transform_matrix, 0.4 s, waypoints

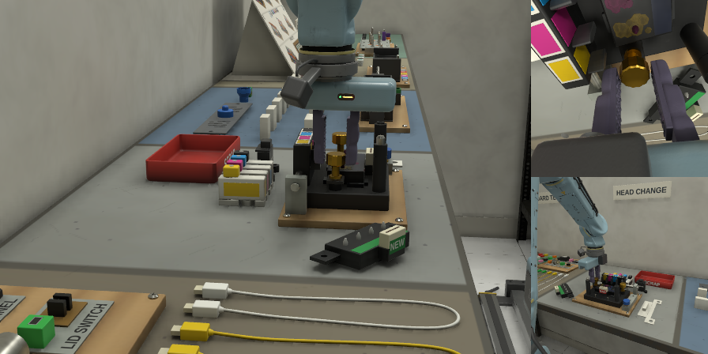R 459 86 925, 0 0 -100, -100 6 0, 25. Base. Camera 406 961 1141, 13 -95 -27, -99 -14 -1
matrix: -0.064 -0.998 0.002 0.459 -0.998 0.064 0.001 0.086 -0.001 -0.002 -1.000 0.925; gripper: 0.025
base: 0.000 0.000 0.000

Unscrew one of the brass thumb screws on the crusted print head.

matrix: 0.580 -0.815 0.000 0.454 -0.815 -0.580 0.001 0.092 -0.001 0.000 -1.000 0.925; gripper: 0.012
